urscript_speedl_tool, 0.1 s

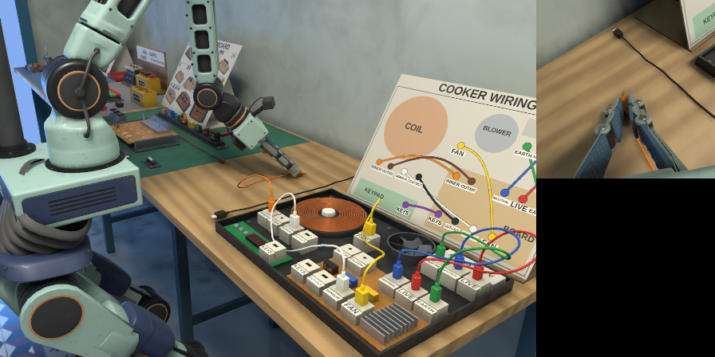R 59 430 1132, 70 71 14, 19 0 -98, 11. Base. Camera 1257, 0 38 93, 100 0 0

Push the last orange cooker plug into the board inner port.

speedl(in_tool([0.070, 0.035, -0.065, -0.06, 0.02, 0.18]), a=5)
rq_move(255)
set_base([0.000, 0.000, 0.00])
